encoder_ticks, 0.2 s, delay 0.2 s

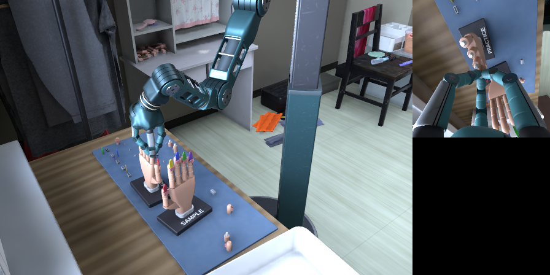R joints -69 39 89 -40 -108 -127, 318 434 182, 1 2 -100, -100 6 0, 3, tips 0 -9 151, 8 5 151, -9 5 152. Torso joints 683. Base. Camera -41 1267 783, 19 -82 -53, -98 -20 -4
1265,2494,3062,1592,815,602,3,0,-9,151,8,5,151,-9,5,152,683,0,0,2048

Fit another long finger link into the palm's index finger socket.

1265,2500,3081,1585,793,582,6,0,-10,152,10,5,152,-10,6,152,683,0,0,2048
